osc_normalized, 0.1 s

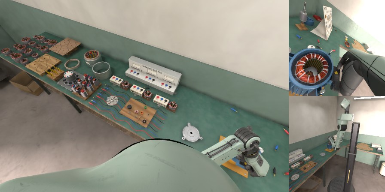R 374 -452 150, 3 -3 -100, -43 -90 1, 9, tips 22 36 128, 24 77 129, 8 52 87, -13 48 78. Base. Head 19 54. Camera 99 23 923, 55 19 -81, 33 -94 0

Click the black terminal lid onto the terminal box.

[-0.018, 0.008, 0.074, 0.000, 0.000, 0.000, 0.46, -0.002, -0.014, 0.003, 0.003, 0.006, 0.002, 0.000, 0.000, 0.000, 0.000, 0.000, 0.000, 0.000, 0.000, 0.000, 0.000, 0.000]
